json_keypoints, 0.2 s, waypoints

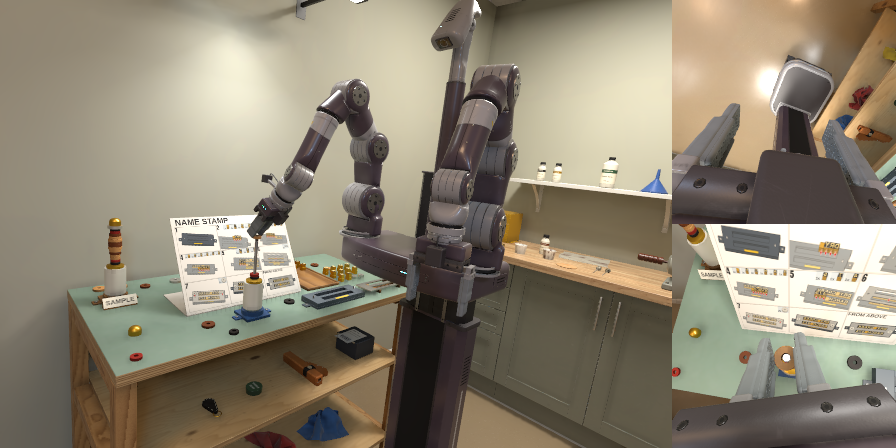R 335 -347 1122, 17 -60 -78, -96 -29 1, 24. L 275 232 1102, -1 0 -100, 20 -98 0, 94. Base. Camera 915 606 1363, -68 -72 -18, -74 67 10
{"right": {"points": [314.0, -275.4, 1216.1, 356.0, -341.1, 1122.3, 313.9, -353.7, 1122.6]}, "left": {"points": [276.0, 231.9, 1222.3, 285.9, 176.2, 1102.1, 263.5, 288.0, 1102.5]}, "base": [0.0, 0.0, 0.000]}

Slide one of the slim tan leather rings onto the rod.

{"right": {"points": [313.4, -275.3, 1214.1, 344.2, -344.4, 1120.4, 325.0, -350.1, 1120.5]}, "left": {"points": [276.1, 231.7, 1222.2, 286.0, 176.0, 1102.0, 263.6, 287.8, 1102.5]}}
